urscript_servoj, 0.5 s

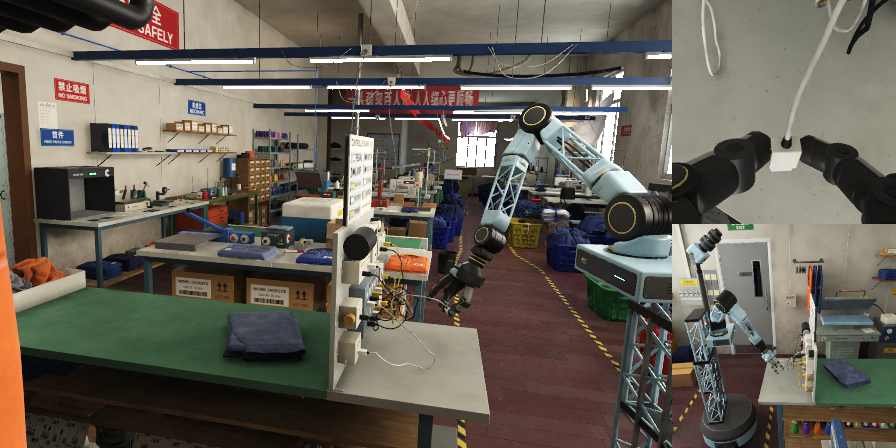R joints 69 52 38 135 16 -16 6, 542 -208 165, 46 12 -88, 33 -94 4, 15, tips 0 -20 175, 30 94 176, 0 19 177, -30 94 177. Torso joints 712. Base. Camera 876 1412 702, 4 -99 -15, -100 -5 3
servoj([1.2095, 0.9103, 0.6664, 2.3616, 0.2806, -0.2745, 0.1121])
rq_move(229)
set_thumb([0.000, -0.020, 0.175])
set_index([0.030, 0.094, 0.176])
set_middle([0.000, 0.019, 0.177])
set_ring([-0.030, 0.094, 0.177])
set_torso([0.712])
set_base([0.000, 0.000, 0.0000])

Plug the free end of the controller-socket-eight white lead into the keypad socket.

servoj([0.8962, 0.6739, 0.4415, 2.3270, 0.4398, -0.0678, 0.1028])
rq_move(254)
set_thumb([0.000, 0.000, 0.166])
set_middle([0.000, -0.014, 0.162])
set_base([0.000, 0.000, -0.0002])
